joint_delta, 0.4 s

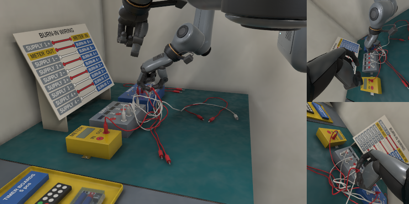R joints 105 56 -135 128 17 -52 114, 513 -97 135, 14 -15 -98, 95 29 9, 0, tips 14 36 107, 25 58 109, 6 45 63, -14 43 56. L joints 51 79 -46 136 78 -51 8, 502 99 292, 17 -1 -99, -48 87 -9, 7, tips 17 -30 108, 25 -63 109, 6 -44 75, -13 -40 66. Torso joints 701. Base. Camera 252 762 424, 26 -90 -35, -96 -28 0

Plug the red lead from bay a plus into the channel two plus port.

R480538522377473801446500t507523485i498479484m500500500r500500500 L501499500499500499500501t500500500i500500500m500500500r500500500 B500500500
